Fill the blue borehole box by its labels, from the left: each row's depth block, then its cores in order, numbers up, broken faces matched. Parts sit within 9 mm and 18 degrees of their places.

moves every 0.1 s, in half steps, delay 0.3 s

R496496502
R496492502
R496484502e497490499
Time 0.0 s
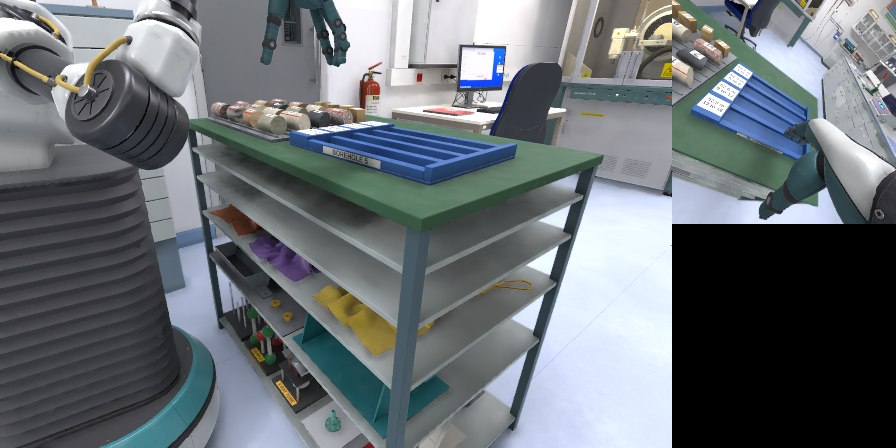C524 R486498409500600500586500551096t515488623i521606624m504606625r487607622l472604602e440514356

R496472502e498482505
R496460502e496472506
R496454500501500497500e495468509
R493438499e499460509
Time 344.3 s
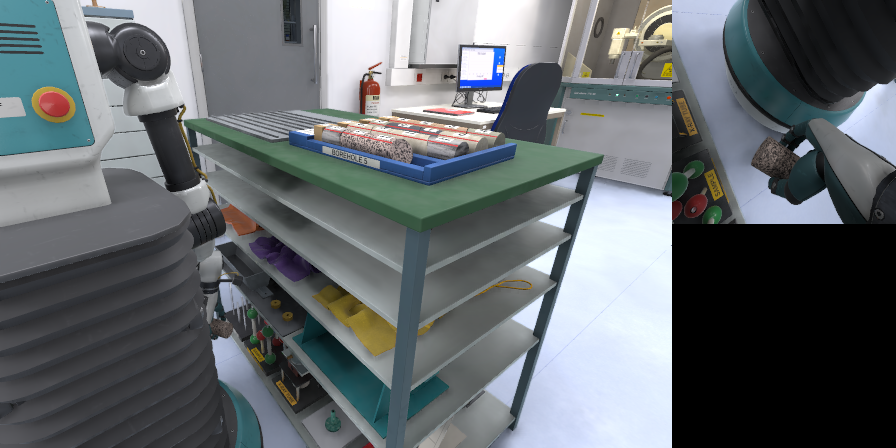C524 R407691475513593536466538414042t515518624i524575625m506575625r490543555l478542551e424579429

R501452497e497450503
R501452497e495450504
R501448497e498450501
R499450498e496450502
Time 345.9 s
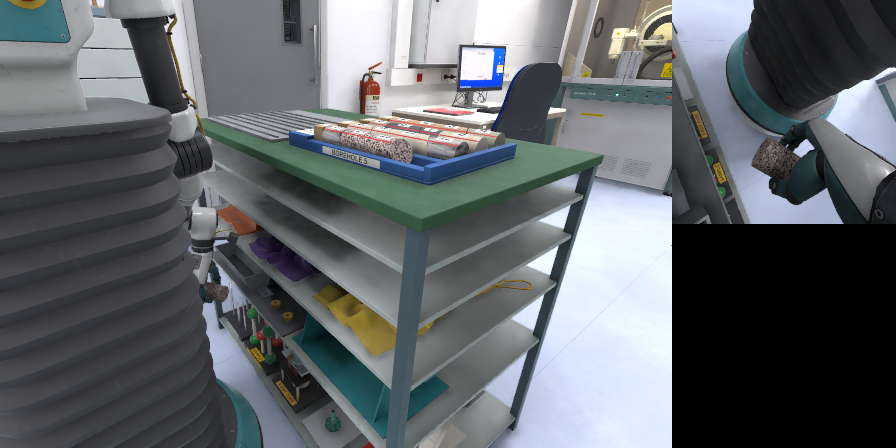C524 R408655474513593536466538414042t514518624i524575625m506575625r490543555l478542551e421541431

R499450498e496450506
R501454497e494450507
R499458498e488448514
R499464498e482450519
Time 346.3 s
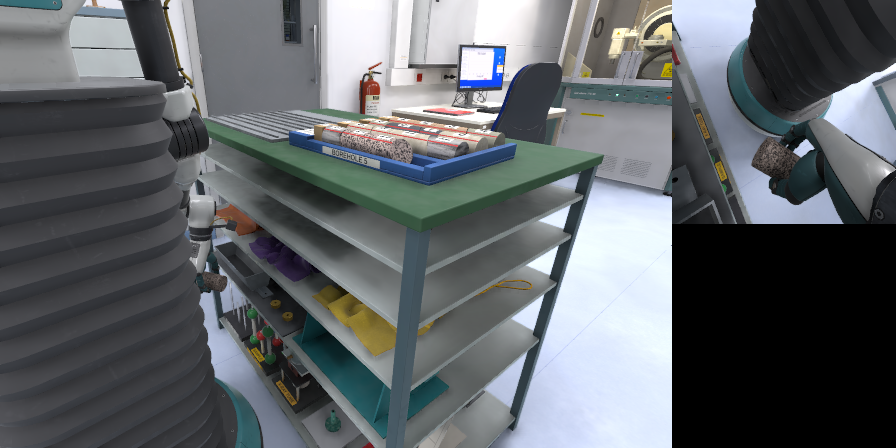C524 R408646474513593535467538414042t514518624i524575625m506575625r490543555l478542551e420531431

R499470498e487462514
R499478498e493476509
R499486498
hold
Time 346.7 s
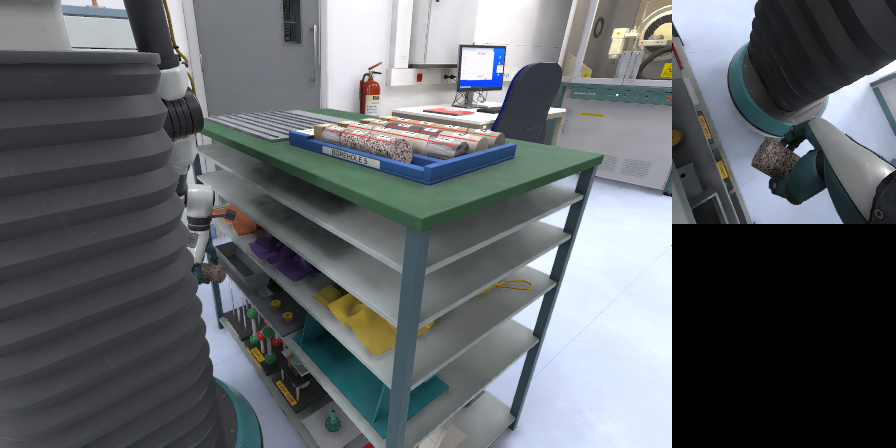C524 R409639473513593535467538414042t514518624i524575625m506575625r490543555l478542551e418522433

hold
hold
hold
hold
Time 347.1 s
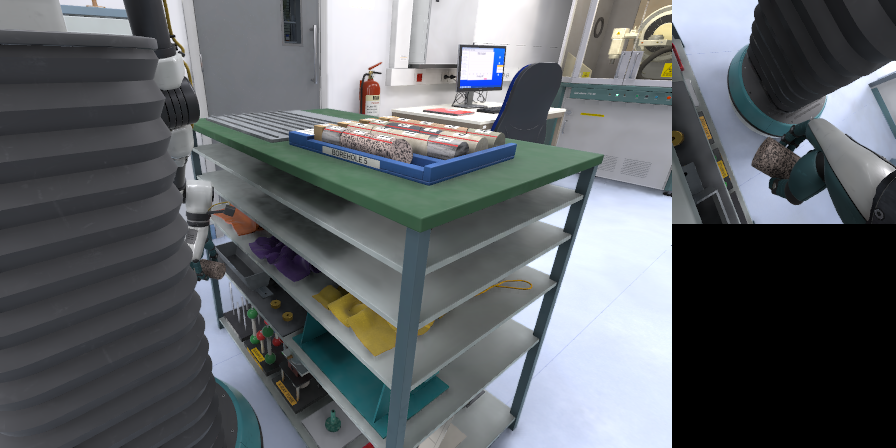C524 R409637473513593535467538414042t514518624i524575625m506575625r490543555l478542551e417518434

R500490500e500494504
R500476500e501480502
R498458501e501464502
R497448499e501454502
R499452498e499454503
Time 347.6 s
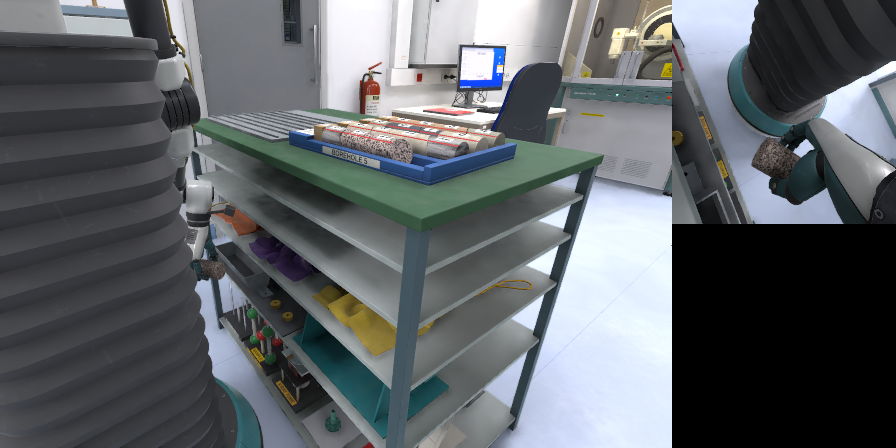C524 R409637473513593535467538414042t514518624i524575625m506575625r490543555l478542551e417518434

R501466497t504535489e496468506
R499484498e496484506
Re499498503
hold
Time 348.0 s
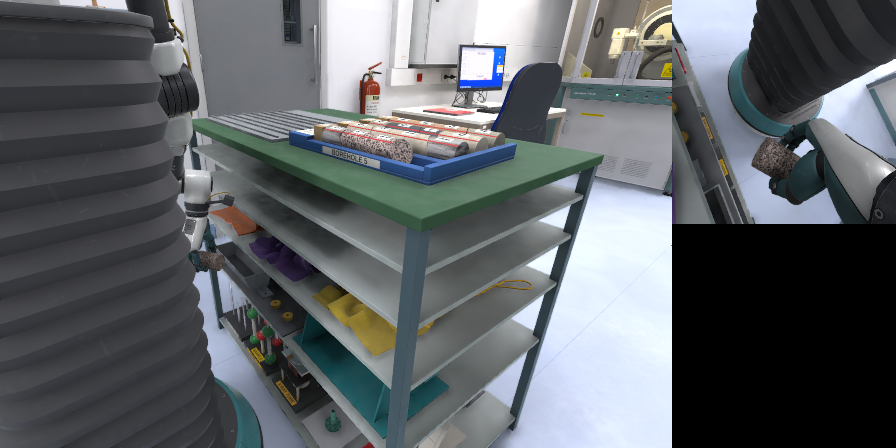C524 R409629474513593535467538414042t514518624i524575625m506575625r490543555l478542551e418511434

hold
hold
R493490503497500499500
R483486507497502499500
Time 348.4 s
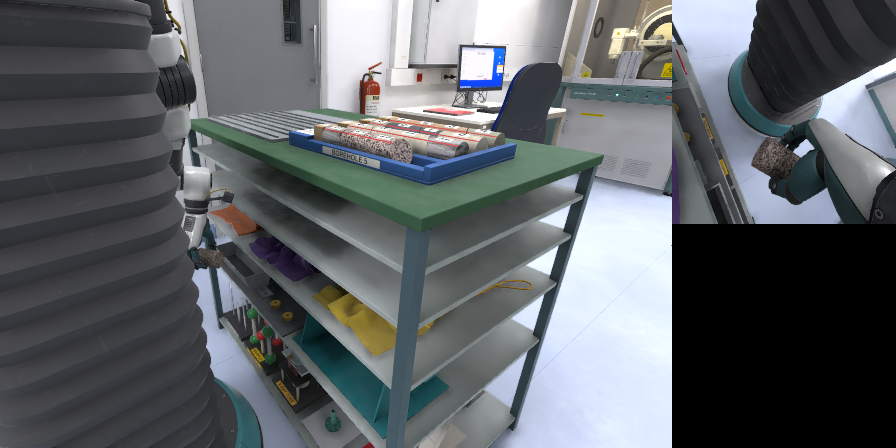C524 R409627473513593535467538414042t515518624i524575625m506575625r490543555l478542551e417509435

R469478515495504498500
R460470519490506498500
R448458531488508497500
R441448534484510498500
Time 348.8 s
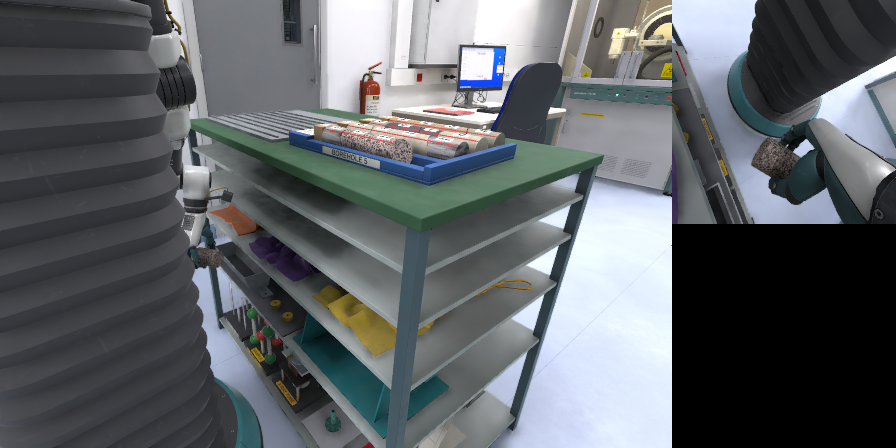C524 R407627474514593534467537413042t515518624i524575625m506575625r490543555l478542551e416509435

R433438537483512496500
R432430540481512495500
R432424540481510495500
R436422538481510495500
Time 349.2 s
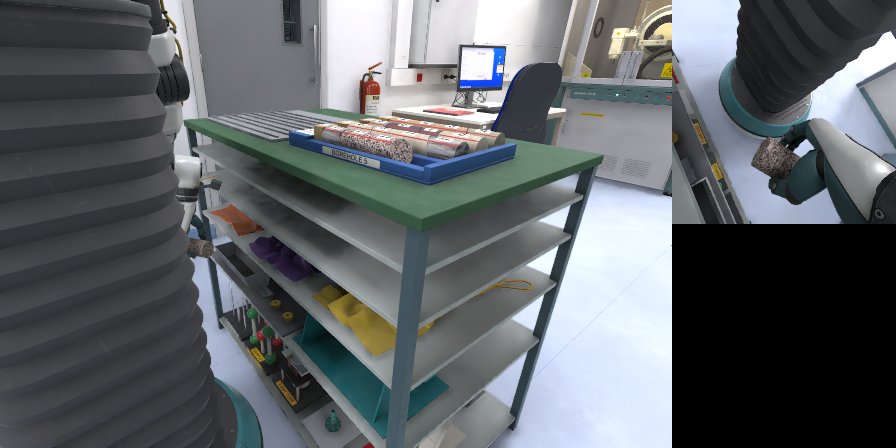C524 R399620479517595526463531412042t515518624i524575625m506575625r490543555l478542551e411507440

R441420536483510496500
R444414537483510496500
R450412536483508496500
R454410535482508499500
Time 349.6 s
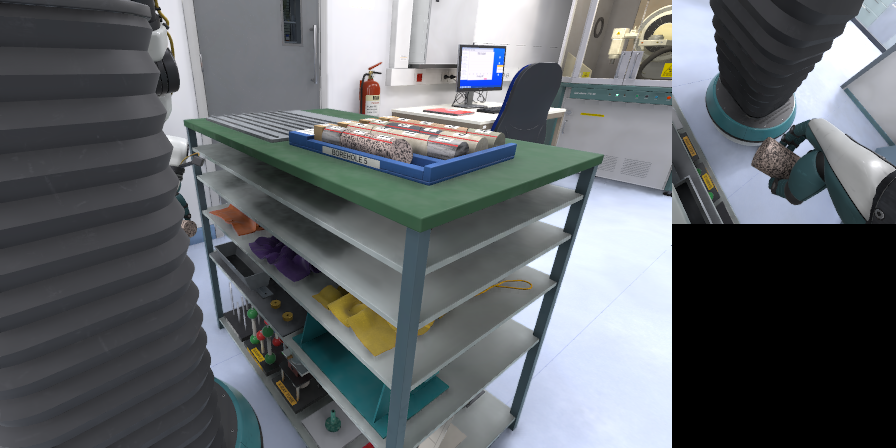C524 R386607486521597513457521412042t515518624i524575625m506575625r490543555l478542551e403503448

R459408532482508503500
R465406535483508505500
R472402536483506512500
R477402534482506519500
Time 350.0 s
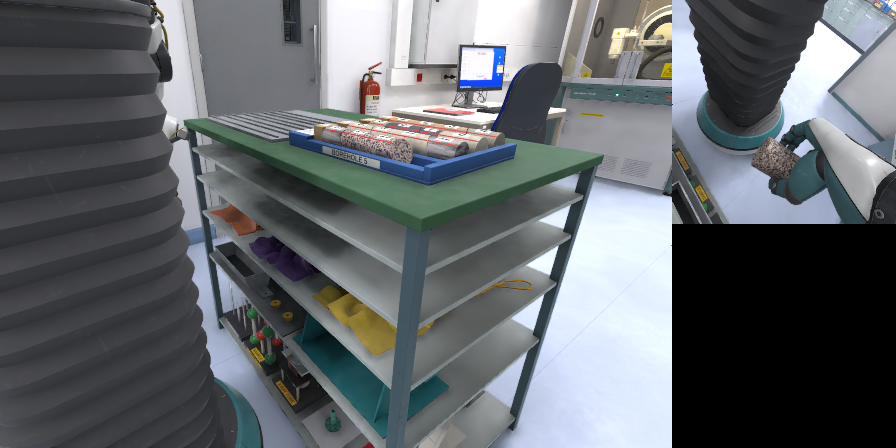C524 R376592492523597500452512413042t515518624i524575625m506575625r490543555l478542551e398498455

R494400533482504529500
R507400532485502541500
R529404527488498553500
R543406519493494560500
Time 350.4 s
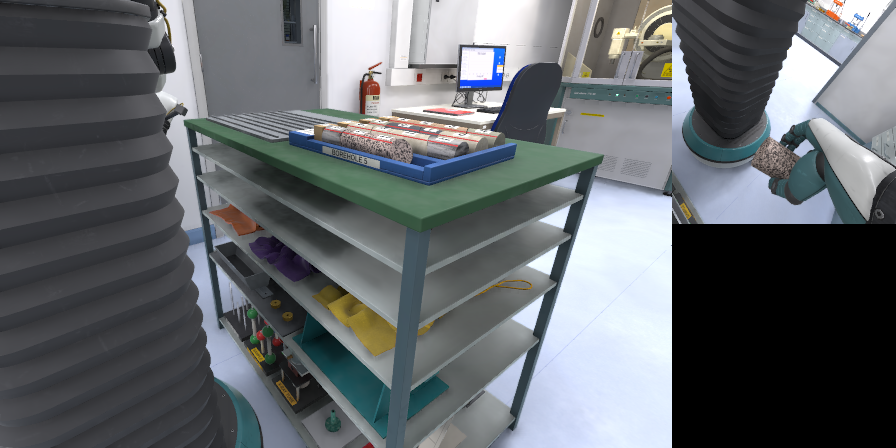C524 R370574499516598488448498414042t515518624i524575625m506575625r490543555l478542551e399495462

R556406509495492561500
R559408501497492554500
R563412495495494545500
R562416493494496537500
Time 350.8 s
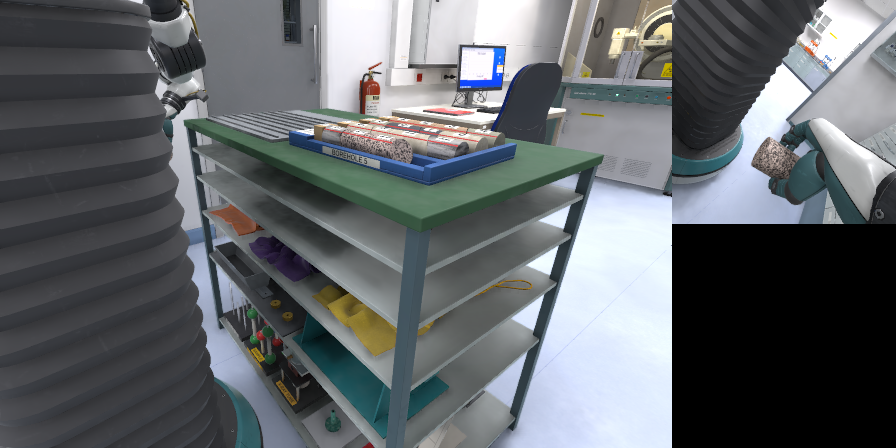C524 R373556504485597480453475415042t515518624i524575625m506575625r490543555l478542551e416494466

R567418493491498530500
R570422496490500522500
R578430499488504512500
R583440502486508504500
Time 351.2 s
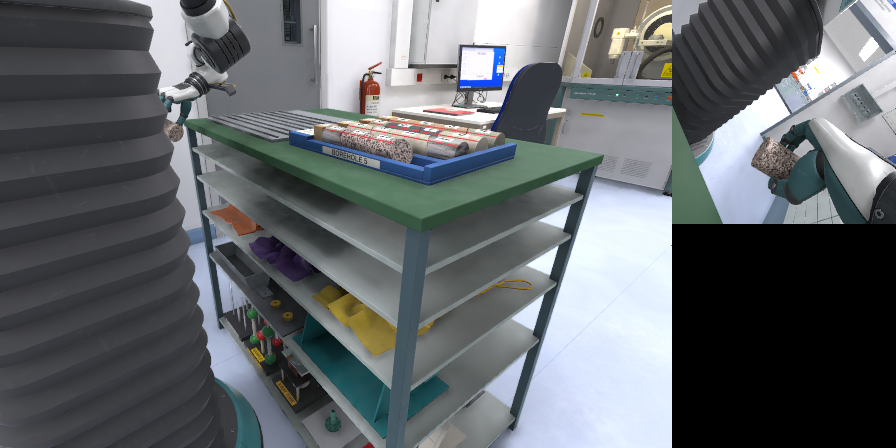C524 R383540505457587476467461414042t515518624i524575625m506575625r490543555l478542551e439489468

R589452505486514497500
R593464508485518491500
R597478509485522485500
R597490504488524481500
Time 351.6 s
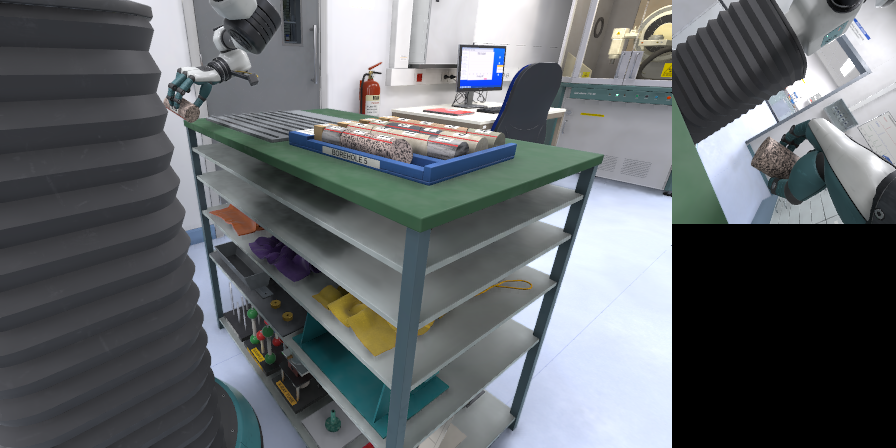C524 R398527505449581471470452418042t515518624i524575625m506575625r490543555l478542551e456478470

R598500502491526478500
R595506499492524475500
R592510498494522475500
R585510496495520474500
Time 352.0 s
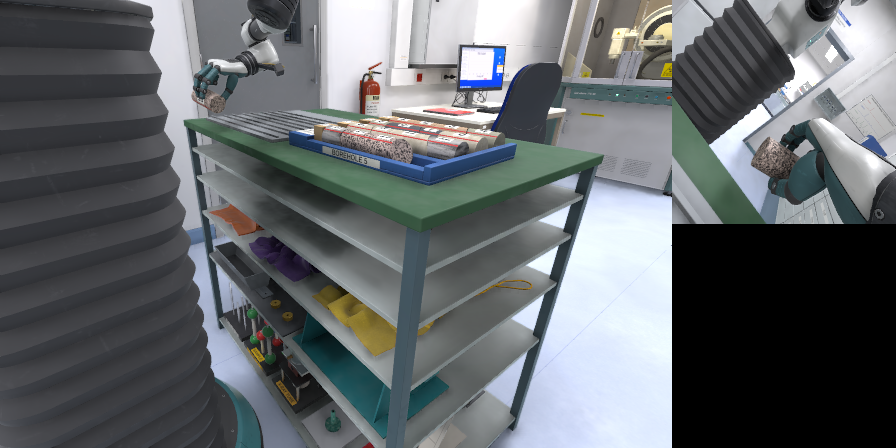C524 R416523507451582471455448428042t515518624i524575625m506575625r490543555l478542551e468466470

R572506495499516477500
R557504495498512481500
R540500496501508487500
R525498498500506489500
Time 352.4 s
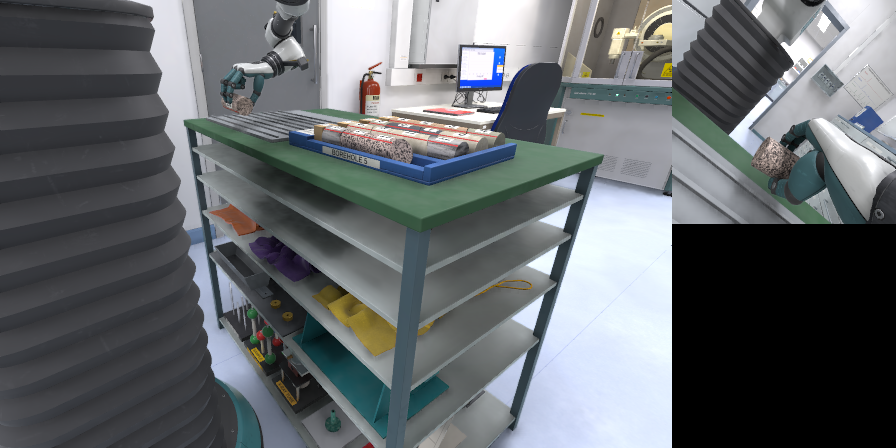C524 R435526507461588474436453439042t515518624i524575625m506575625r490543555l478542551e475455469

R512496497
hold
hold
hold
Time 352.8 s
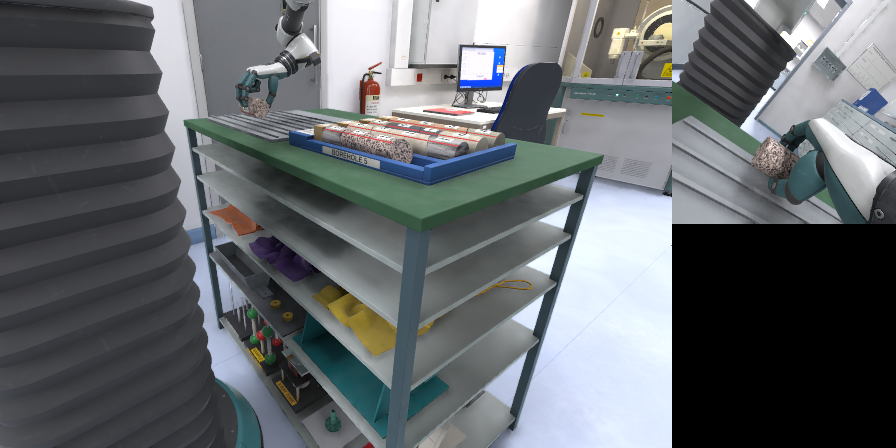C524 R444527507468592476428460443042t515518624i524575625m506575625r490543555l478542551e478449470

hold
hold
R498492494
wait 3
R497500497502500499500
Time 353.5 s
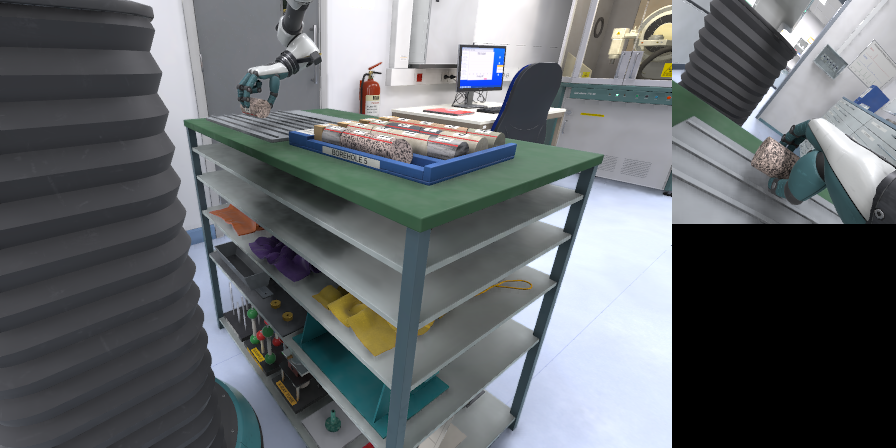C524 R445528507469592476427461444042t515518624i524575625m506575625r490543555l478542551e478449470

R497508497504500498500
R496518495
R498522494504502498500
R498522494
R498516496
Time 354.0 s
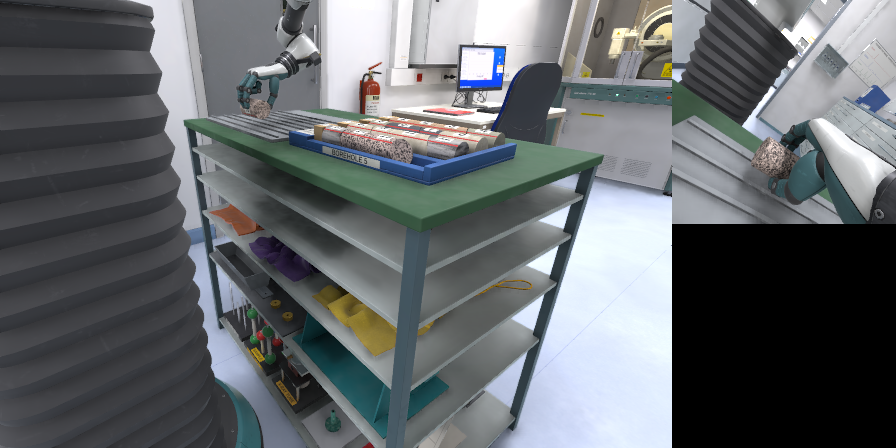C524 R445529507470592477427462443042t515518624i524575625m506575625r490543555l478542551e478449469

R497510497
R497504499
hold
hold
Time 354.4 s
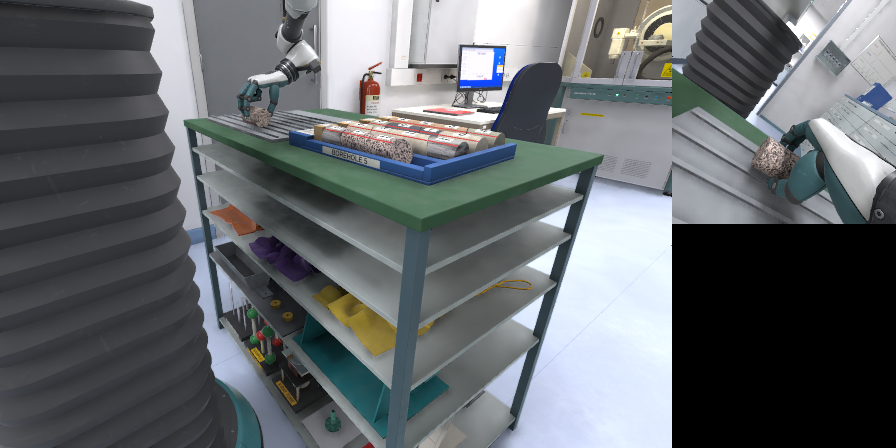C524 R445534506470593478427463443042t515518624i524575625m506575625r490543555l478542551e477454468

hold
R498496496t501527493i498485497m500487496
Rt500510499i499495500m500495499
Rt500499500i500501500m500501500
Rt500497500i500503500m500503500
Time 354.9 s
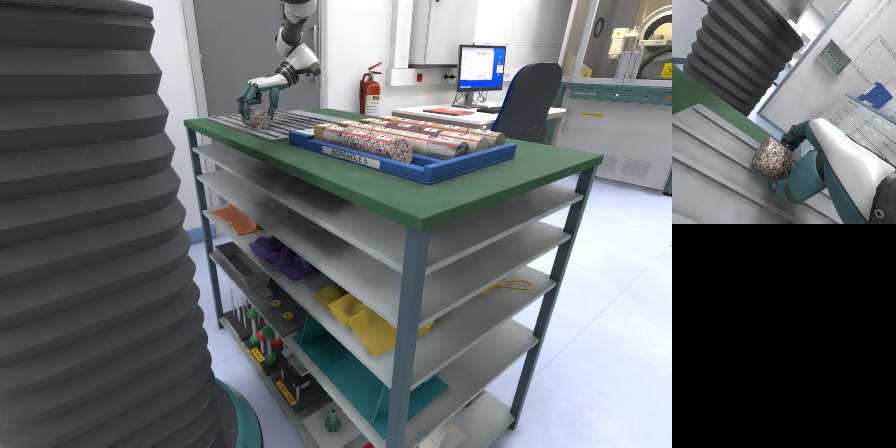C524 R444535506470593478426463443042t515518624i524575625m506575625r490543555l478542551e477456468

Rt500496500i500505500m500505500
Rt500493500i500508500m500509500r500498504l500500503
Rt500495500i500505500m500505500r500499503l500499503
Rt500499500r500498506l501498506
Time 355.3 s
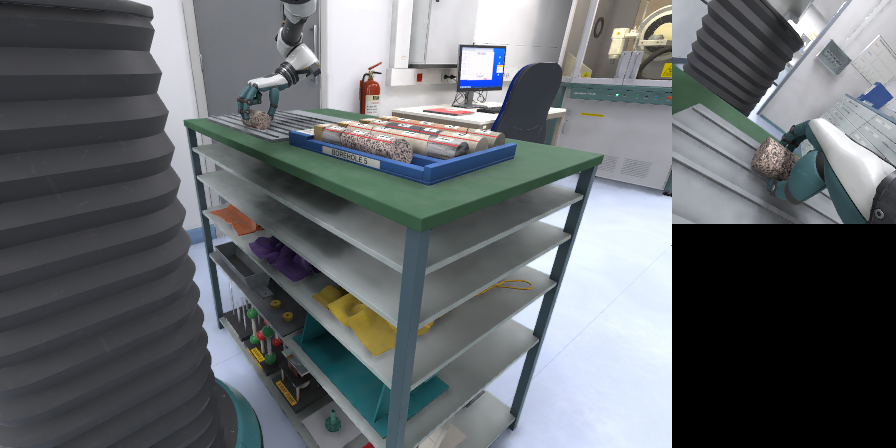C524 R444535506470593478427463443047t515515625i523576625m506577625r490543555l478542551e477456468

R499494498m500499500r500499504l500499503
R513486499502494495500l500500503
R523472499502490488500r500500502l500500502
R514448503502496490500r500500502
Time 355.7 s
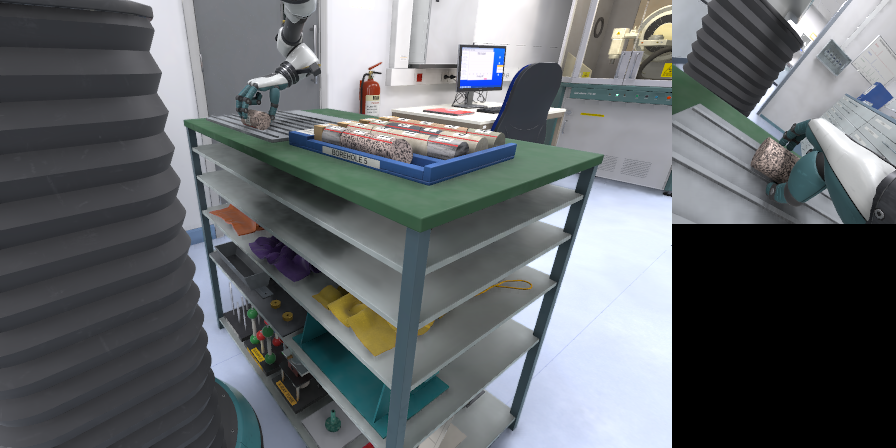C524 R445535506470593478426463443058t515510625i523583626m506583625r490541560l478540555e477456468

R488430507500506496500r500500502
R448434522498522501500r500500502l501500501
R415452536496534502500r500500502
R399470548496542502500
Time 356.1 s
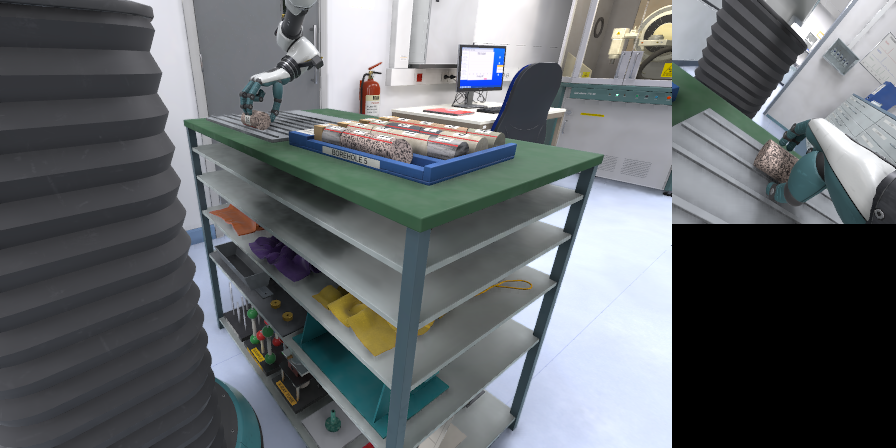C524 R448531507475594478427467440057t515510625i523583626m506583625r490541563l478540558e478449469

R395480554498542501500l500499501
R395486560497544499500
R397490565498546496500
R400494571499552494500
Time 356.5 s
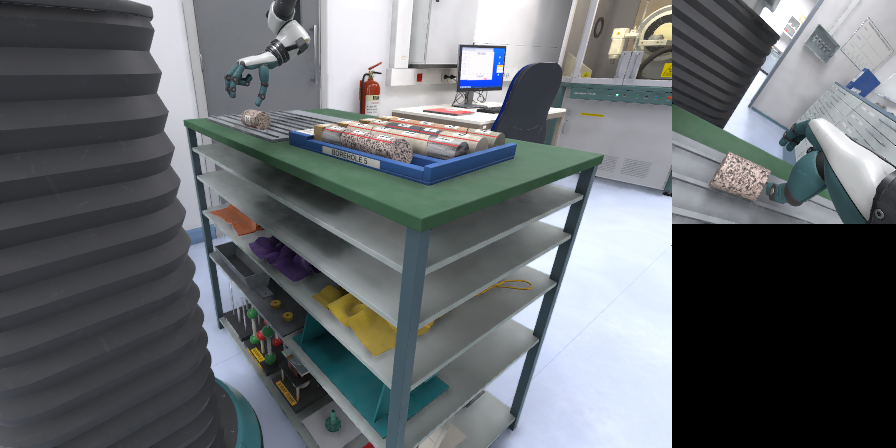C524 R435522513472594482417467455057t515510625i523583626m506583625r490541566l479540559e477438473

R406498575501556493500
R414500578501560493500
R422500577504562494500
R431498568506560498500
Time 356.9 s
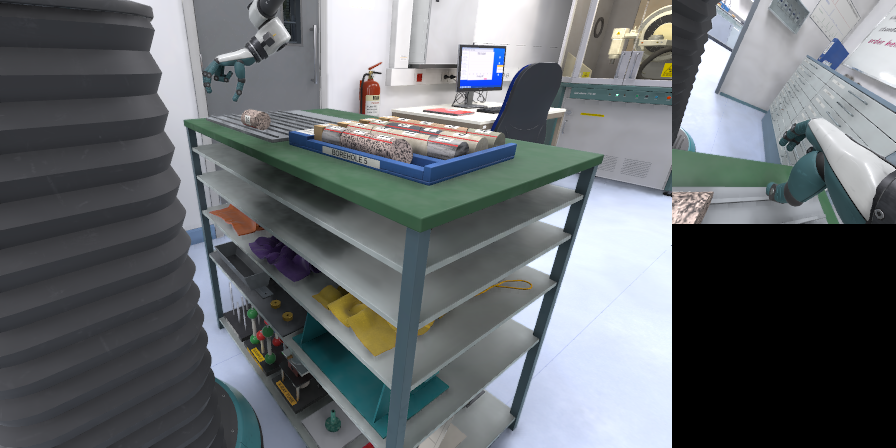C524 R416520526470595489407469482057t515510625i523583626m506583625r490541566l479539560e476447472

R440496558506558499500
R448494542508550503500
R453494527508546503500
R458494509507538506500
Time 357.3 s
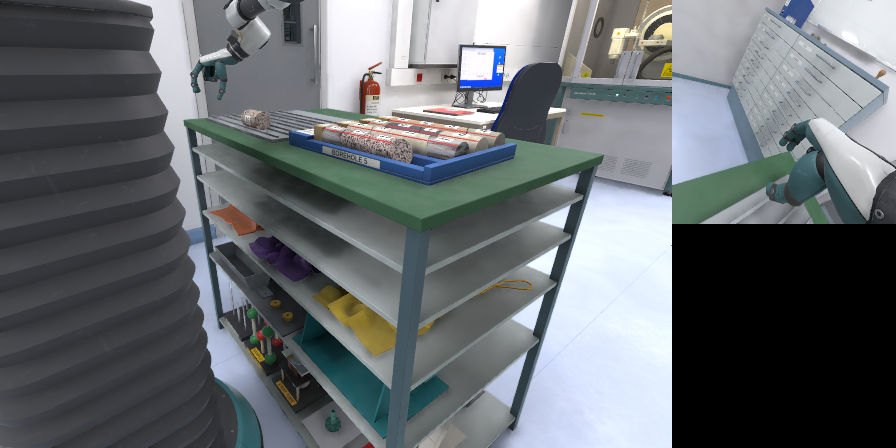C524 R401521541472596501406473519057t515510625i523583626m506583625r490541566l479539560e473457471

R460494498506534504500
R466496486506532504500
R472500479503532503500
R481500476503534501500
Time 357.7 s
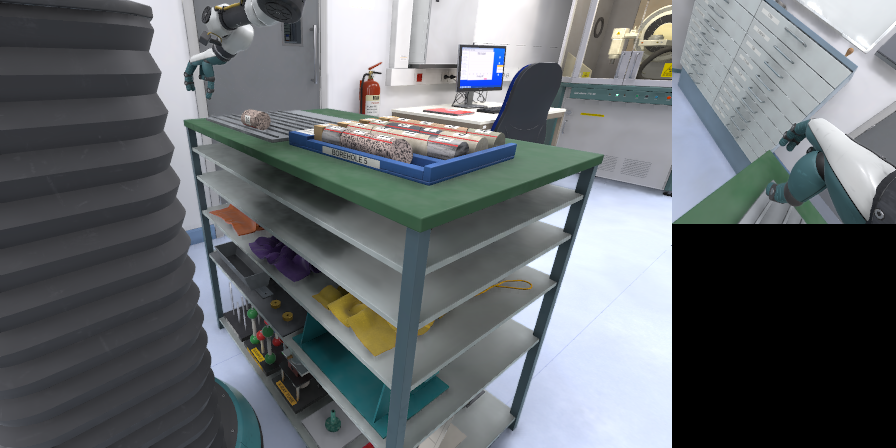C524 R393520547473595512416470546057t515510625i523583626m506583625r490541566l479539560e472466467

R488500477502538499500
R498500479503544497500
R508500483506550498500
R523498488507560497500
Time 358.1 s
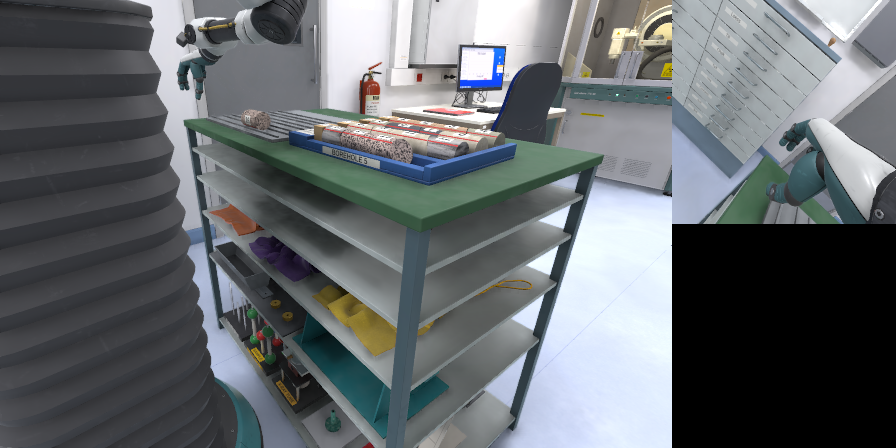C524 R387520544474595520428468561057t515510625i523583626m506583625r490541566l479539560e470477459

R533496490510566498500
R544492490513574499500
R550492490513576499500
R554496484513580501500
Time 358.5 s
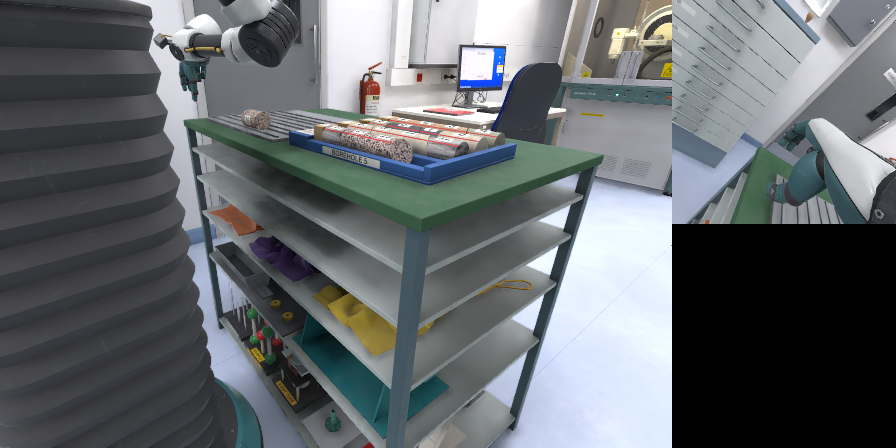C524 R389521541484594529451467580057t515510625i523583626m506583625r490541566l479539560e465488450

R553498477512580502500
R548502469511580500500
R542502460508578499500
R529504455506570499500
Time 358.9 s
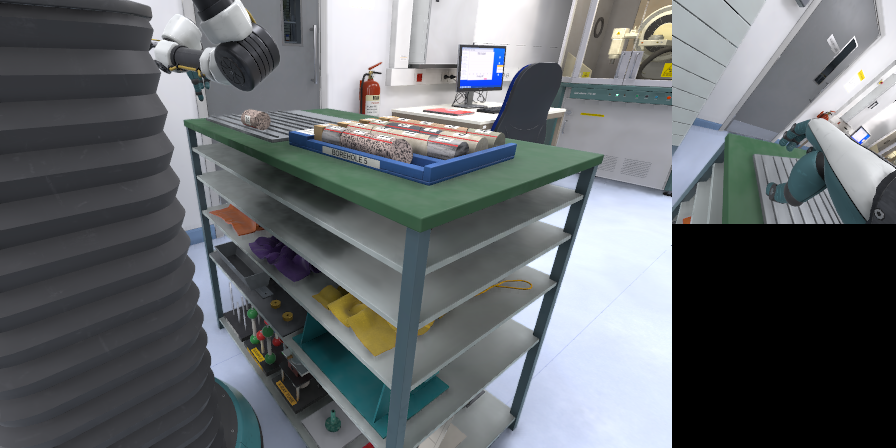C524 R400520540501592540495460591057t515510625i523583626m506583625r490541566l479539560e455499440

R520502455506560499500
R510502461504544498500
R503500472501530497500
R500498485499516498500
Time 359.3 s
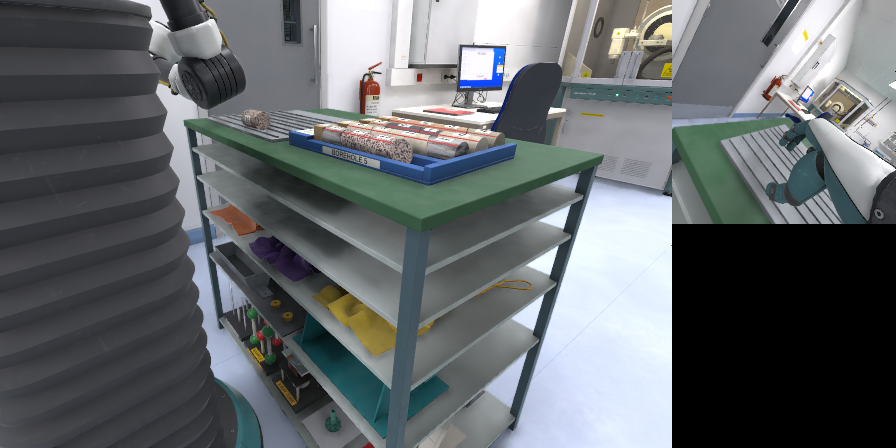C524 R409520533520589540540455580057t515510625i523583626m506583625r490541566l479539560e439507432

hold
hold
hold
hold
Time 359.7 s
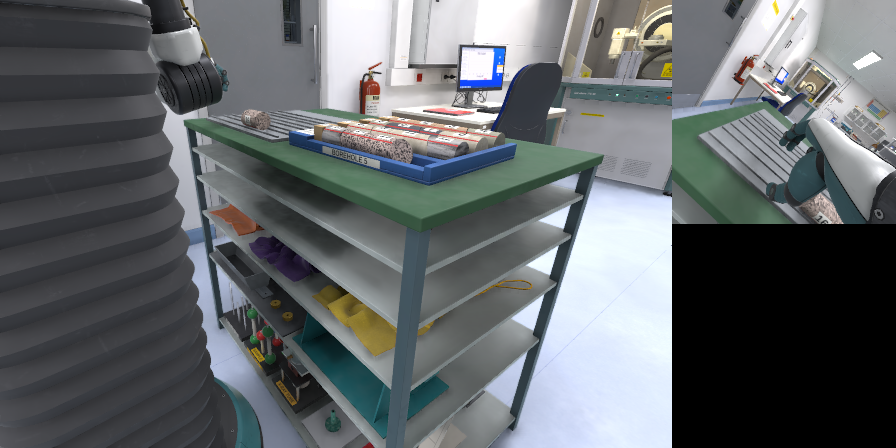C524 R411521527530588536557453568057t515510625i523583626m506583625r490541566l479539560e430509430

hold
R498500501
hold
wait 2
B500500499
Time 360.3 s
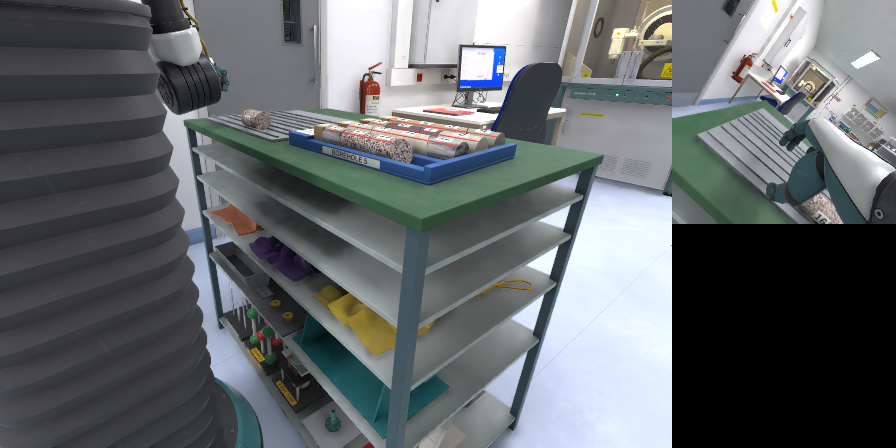C524 R411521527530588536557453568057t515510625i523583626m506583625r490541566l479539560e430509430

B496502489
B490506472
B484511455
B481514445
B480514442
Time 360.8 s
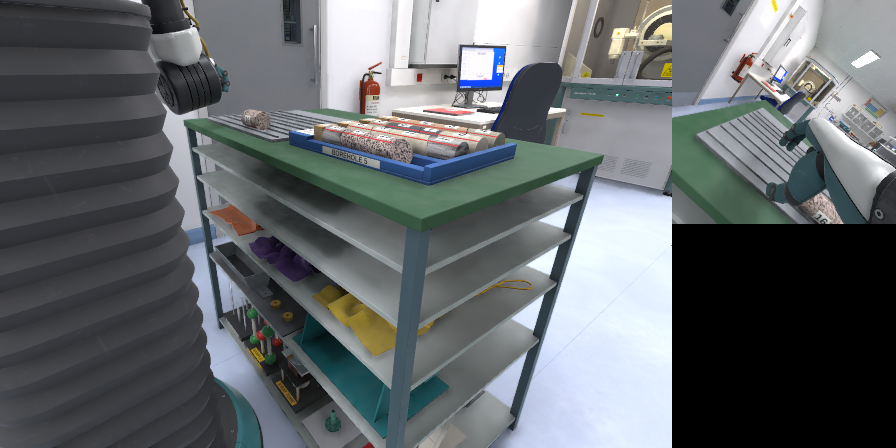C524 R412521527530588535557453567057t515510625i523583626m506583625r490541566l479539560e430509430

R498496496 B482512450
B487508464
hold
hold
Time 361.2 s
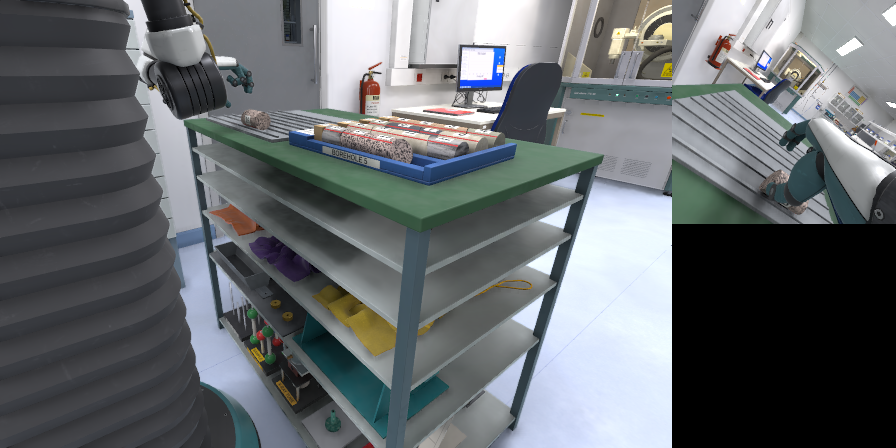C524 R434521511535588531567453558057t515510625i523583626m506583625r490541566l479539560e437509413

hold
hold
hold
hold
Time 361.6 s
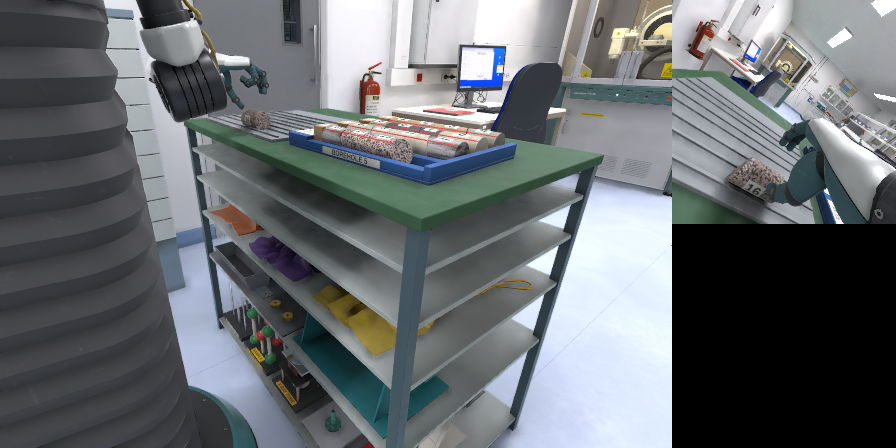C524 R443521504537588529570453554057t515510625i523583626m506583625r490541566l479539560e440509407

hold
hold
hold
hold
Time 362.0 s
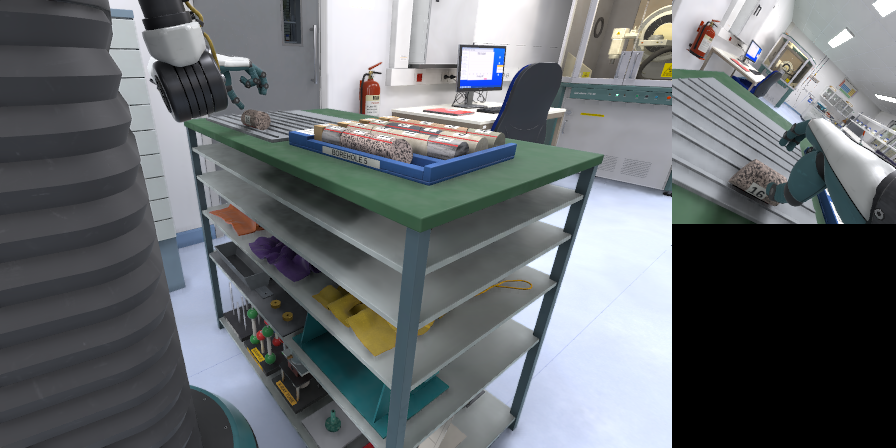C524 R443521505537588528570453554057t515510625i523583626m506583625r490541566l479539560e440509407

R497506497t500503500i500499500m500499500
R496514495501500497500t500507500i500497500m500496500r500500498l500501498
R496528495503500497500t500502500i500499500m500499500r500499500l501500500
R497538497504500494500t500498500r500500501
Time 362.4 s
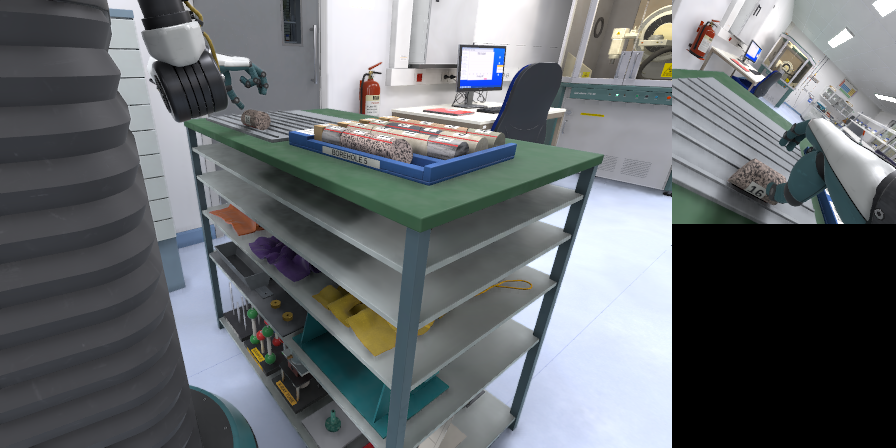C524 R443521505537588528570453554057t515510625i523583626m506583625r490541566l479539560e440509407

R500542500504500494500r500500501l500500501
R501540502504500494500m500501500
R503530503505500496500
R503522503
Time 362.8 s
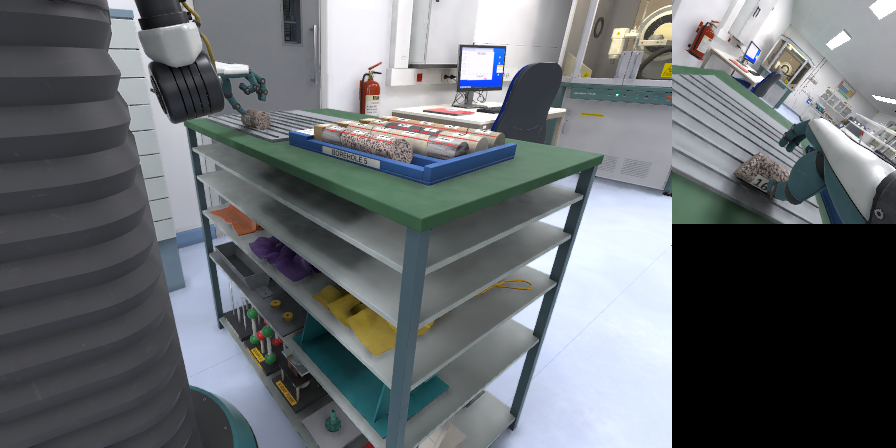C524 R442526504539587530569451553052t515514625i523581626m506581625r490540566l479539560e439509404

R503514503502500499500
R502508504
R501502502
hold
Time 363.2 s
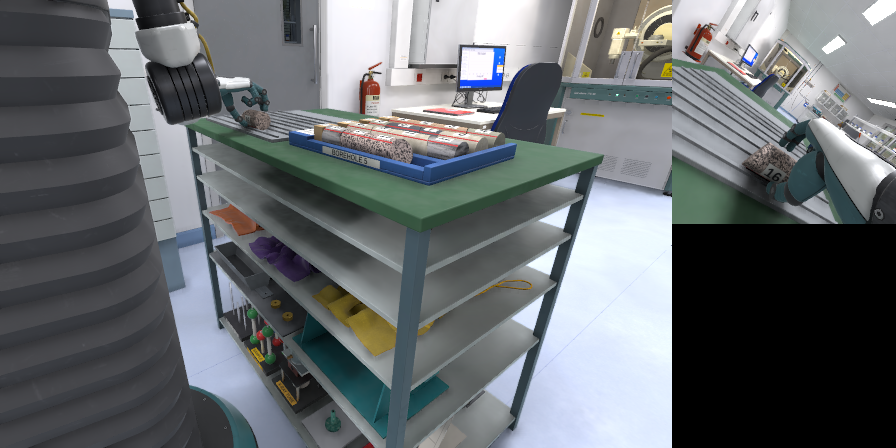C524 R443533505542585532568447552055t515512625i523582626m506582625r490540566l478539560e439510403

hold
Rt500505500i500495500m500495500
hold
Ri500495500m500495500
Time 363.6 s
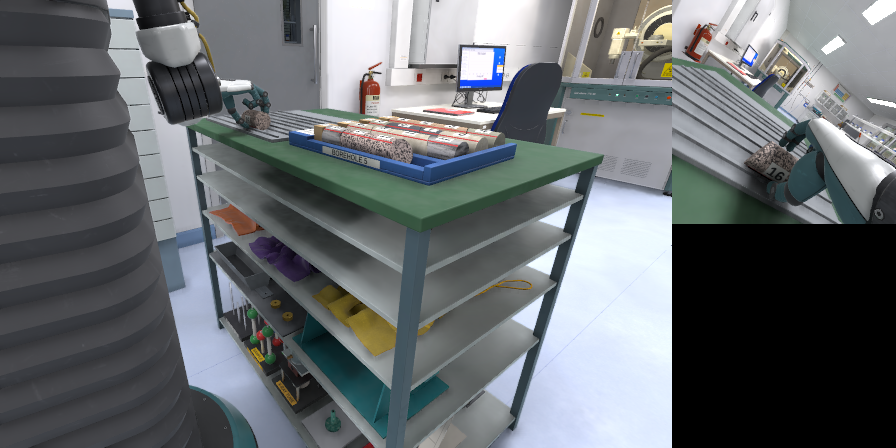C524 R444534505542585532568447551054t515512625i523582626m506582625r490540566l478539560e439509404

R497498499t500504500i500495500m500495500
Ri501500500m500501500
Rt500505500m500501500
Rt501507499i500495499m500495499
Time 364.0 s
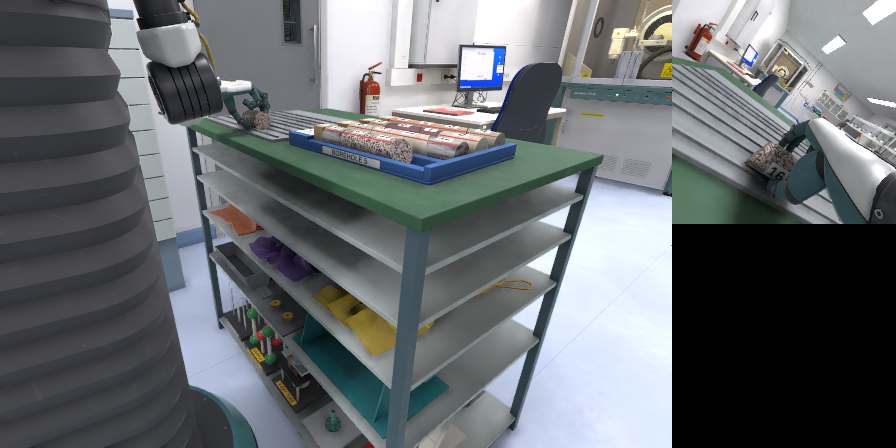C524 R444534505542585532568447551047t515515625i523577626m506577625r490540566l478539560e439509404

Rt502520496i499488498m500488497r500500497l501500498
Rt503532491i498482496m500482495l501500497
Rt503535489i498481496m499482494r500500497
Rt503536488i498480495m499481494r500500497l501500497
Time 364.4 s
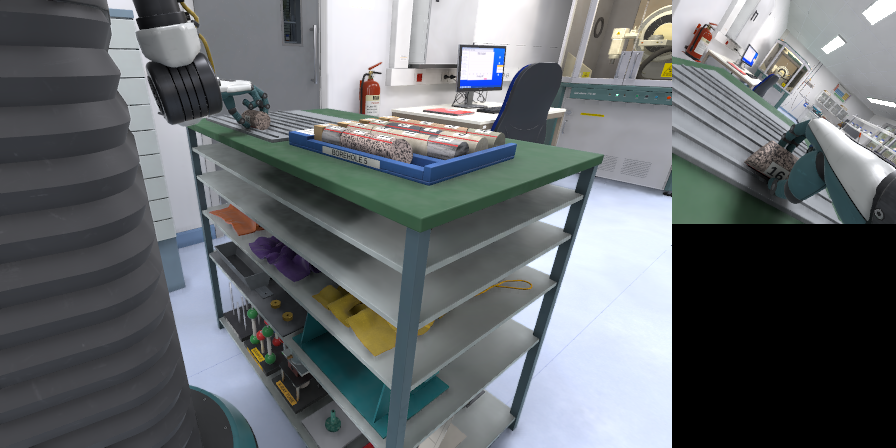C524 R444534505542585532568447551045t515517625i524577625m506577625r490540566l478539560e439509403

R500496500497500503500t503535489i498480496r500500497
R501494502493500509500r500500497l500500498
R503492503487500516500r500500497l500500498
R503492503482500523500
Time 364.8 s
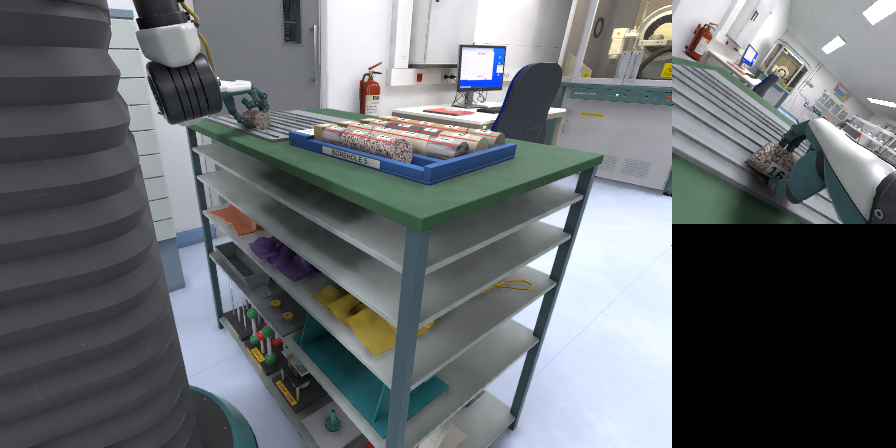C524 R444534505542585532568448552042t515519624i524576625m506576625r490540562l479539556e439509403

R504490505478500529500r500501498l500501498
R504490505477500532500
R504490505475500532500
R504492505477500532500t503536488r499501499l500501499
